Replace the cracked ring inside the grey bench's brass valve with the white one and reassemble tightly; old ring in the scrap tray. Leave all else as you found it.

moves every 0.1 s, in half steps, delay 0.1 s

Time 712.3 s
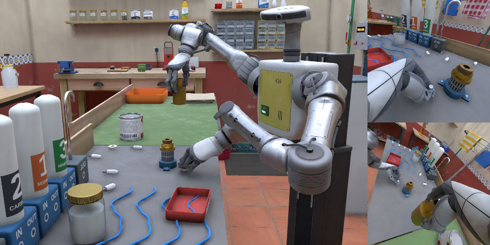C514 R491550608500600500435500424046t514520634i526582635m507582635r489547560e521495714 L496606538450572548569500572004t516463634i518435635m507451568r489454560e574577454

Rt502543484 Li499495500m500503504r500501505
Rt502543484 Lm500501504r500503507
Rt502543484 L502496500m500501507r500502507
Rt502543484 L502484500t499504500i499497500r500501505
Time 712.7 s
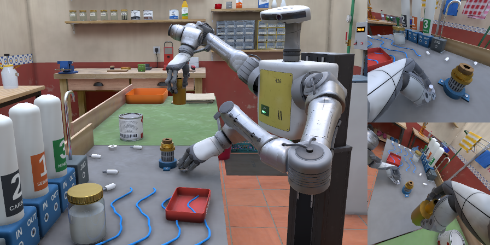C514 R491550608500600500435500424046t514520634i526582635m507582635r489547560e521495714 L496606538450572548569500572011t515468634i517430635m507453571r489455565e574577454

Rt502543484 L502470502t499507500i500493500m500500503r500500504
Rt502543484 L498458504t499510500i500491500m499500502
Rt502543484 L493454509t499509500i500491500m499500502
Rt502543484 L484456520
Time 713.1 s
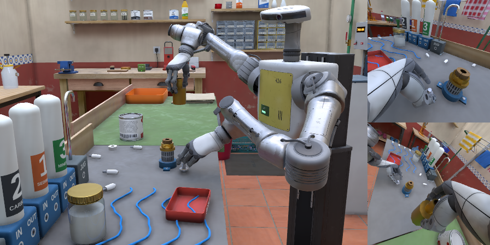C514 R491550608500600500435500424046t514520634i526582635m507582635r489547560e521495714 L496600539450572548569500572021t514475634i517423635m507453576r489457571e571574454

R502496500t502543484 L477462527m500500502
Rt502543484 L473464529m500500502
Rt502543484 L473464529m500500502
Rt502543484 L475464529
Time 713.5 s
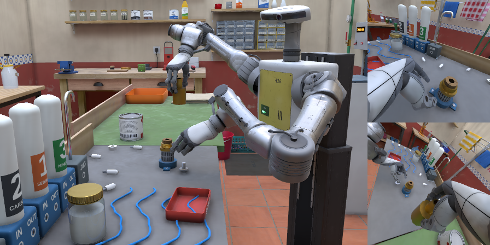C514 R491550608500600500435500424046t514520634i526582635m507582635r489547560e521495714 L491592544450573548569500572029t513480634i516418635m506453579r489457571e562571458

Rt502543484 L475464529
Rt502543484 L475464529
Rt502543484 L475470527
Rt502543484 L480490520
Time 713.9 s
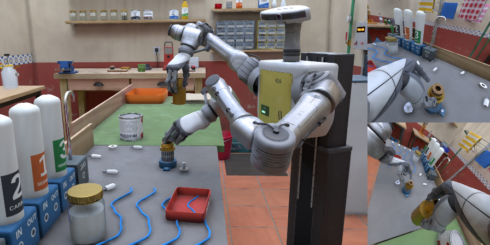C514 R491550608500600500435500424046t514520634i526582635m507582635r489547560e521495714 L485585550450573548569500572029t513481634i516417635m506453580r489457571e552567464

Rt502543484 L487510513
Rt502543484 L497518506500500502500
Rt502543484 L502520502t500498500i500502500
Rt502543484 L504514500t501495500i500505500
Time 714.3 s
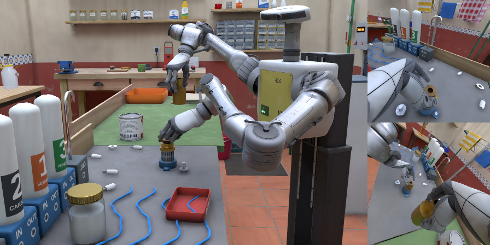C514 R491550609500600500435500424046t514520634i526582635m507582635r489547560e521495714 L482586553450573548569500572029t513481634i516417635m506453580r489457571e548568467

Rt502543484
Rt502543484 Lt501496500i500505500
Rt502543484 Lt501496500i500505500
Rt502543484 Li500505500
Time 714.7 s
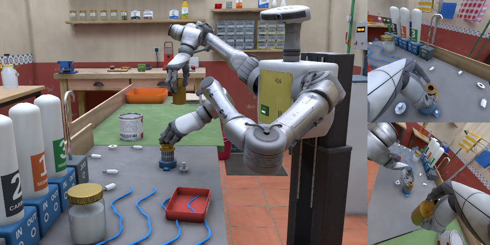C514 R491550609500600500435500424046t514520634i526582635m507582635r489547560e521495714 L482588554450572548569500572023t514476634i517422636m506453580r489457571e549569467

Rt502543484 Lt500501500i500505500
Rt502543484 Li500503500
Rt502543484 Lt500494499i500505499
Rt502543484 Lt501490499i501509498m500500496r500500497
Rt502543484 Lt501491499
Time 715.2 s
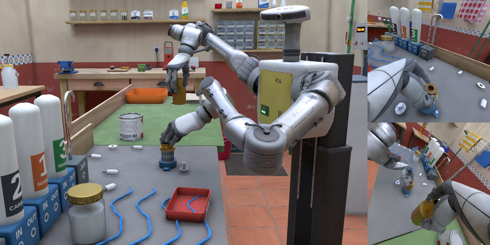C514 R491550609500600500435500424046t514520634i526582635m507582635r489547560e521495714 L482588553450572548569500572019t514475634i517426636m506453580r489457571e549569467

Rt502543484 Lt501491499i501509498r500500497
Rt502543484 Lt501492498m500500497r500500497
Rt502543484 Lt501492498m500500497r500500497
Rt502543484 Lt501492498m500500497r500500497
Rt502543484 L502496498t500492499m500500497r500499497
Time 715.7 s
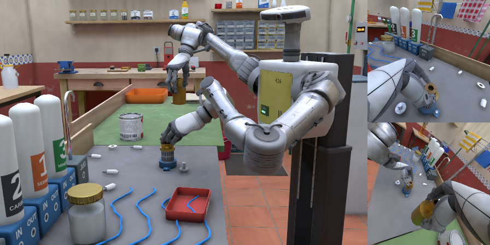C514 R491550609500600500435500424046t514520634i526582635m507582635r489547560e521495714 L482588554450572548569500572017t515473634i517427636m507453574r489456566e549569467

Rt502543484 L502486498
Rt502543484 L504478496t501492499m500500497r500499497
Rt502543484 L505470489t501489497i501510497m500500497
Rt502543484 L509476471498498500500t501487497i501512497m500499497r500499498e516488482
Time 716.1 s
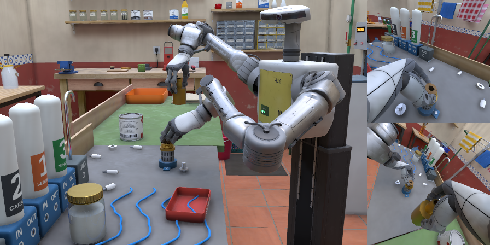C514 R491550609500600500435500424046t514520634i526582635m507582635r489547560e521495714 L482586553450572548569500572018t515474634i517427635m507453571r489455563e549568467

Rt502543484 L514494440498496498500t501491498i501508498e546494459
Rt502543484 L519510411498496498500t500492498m500499499r500498499e576492439
Rt502543484 L521514395498496496500t500492498r500499499e592488436
Rt502543484 L520514391498494496500t501491498
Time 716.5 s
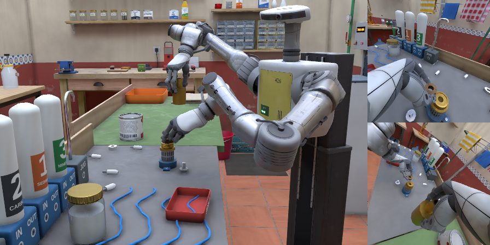C514 R491550609500600499435500424046t514520634i526582635m507582635r489547560e521495714 L484584542450574545567501574018t515473634i517427635m507452568r489454561e558565459

Rt502543484 L521516393498494496500t500491498
Rt502543484 L521516393498494496500t500491498
Rt502543484 L521514393498494496500t500491498
Rt502543484 L521514393496494498500t500491498
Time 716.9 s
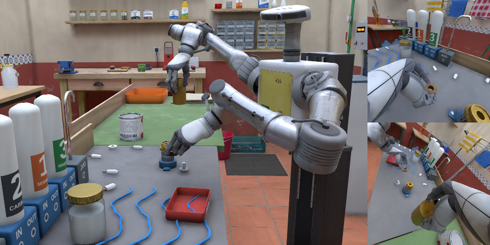C514 R491550608500600499435500424046t514520634i526582635m507582635r489547560e521495714 L488588518450576542564500576018t515473634i517427635m507452568r489454560e579561447

Rt502543484 L521516393496494498500t500491498
Rt502543484 L522516391498494496500t500490498i501509498
Rt502543484 L521516393498494496500t500488498i501511498
Rt502543484 L519514397498494496500t500490498i501509498
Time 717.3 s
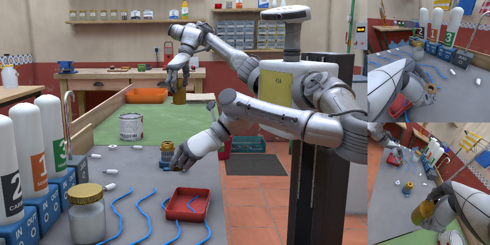C514 R491550608500600500435500424046t514520634i526582635m507582635r489547560e521495714 L492592495450578538561500579018t515473634i517427635m507452568r489454560e600553440

Rt502543484 L520514405498494496500t500491498
Rt502543484 L518510422496496498500t500489498i501512497
Rt502543484 L512506442t500492498i501509498
Rt502543484 L506504467498498500500t500490498i501510498
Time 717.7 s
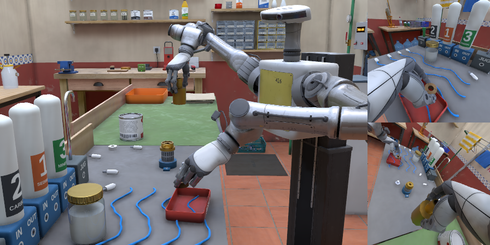C514 R491550608500600500435500424046t514520634i526582635m507582635r489547560e521495714 L495595474451580535558500581018t515473634i516427635m507452568r489454560e613546439

Rt502543484 L503500488t500491498i501508498
Rt502543484 L502500498500498500500t500491498
Rt502543484 L502498502t500491498
Rt502543484 Lt500491498
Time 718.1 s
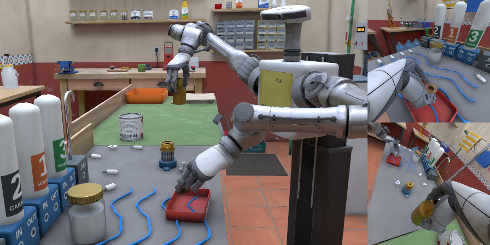C514 R491550608500600500435500424046t514520634i526582635m507582635r489547560e521495714 L496596470451580534558501582018t515473634i516427635m507452568r489454560e615544439

Rt502543484 Lt500492498
Rt502543484 Lt500492498
Rt502543484 L502498504t499491498
Rt502543484 Lt499491498
Rt502543484 Lt499491498
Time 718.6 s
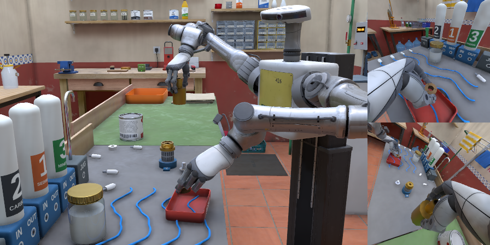C514 R491550608500600500435500424046t514520634i526582635m507582635r489547560e521495714 L496596470451580534557501582018t515474634i516427635m507452568r489454560e615544439

Rt502543484 Lt499491498
Rt502543484 L500498502t499491498
Rt502543484 L500500502t499491498
Rt502543484 L502512502t499491498
Rt502543484 L502526502t499491498
Rt502543484 L502538502t499491498
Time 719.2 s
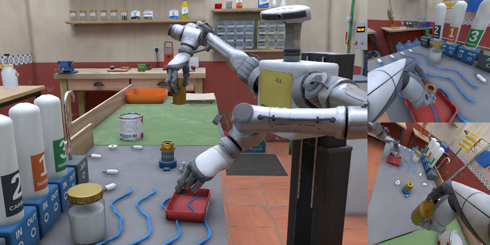C514 R491550608500600500435500424046t514520634i526582635m507582635r489547560e521495714 L496597470451580534557501582018t515474634i516427635m507452568r489454560e615545439

Rt502543484 L500544500t499491498
Rt502543484 L502538500500500500500t499491498
Rt502543484 L502524502t499493499i501507499
Rt502543484 L502510502t500497500i501503500
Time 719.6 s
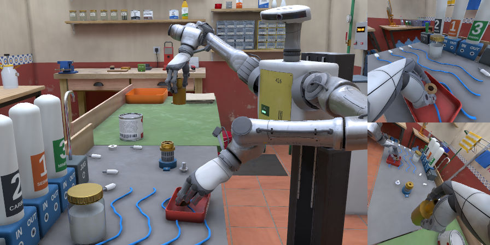C514 R491550608500600500435500424046t514520634i526582635m507582635r489547560e521495714 L496606470451580534558500582018t515473634i516427635m507452568r489454560e614550439

Rt502543484 L502504502t500501500i500499500
Rt502543484
Rt502543484 Lt500501500
Rt502543484 Lt500501500i500499500
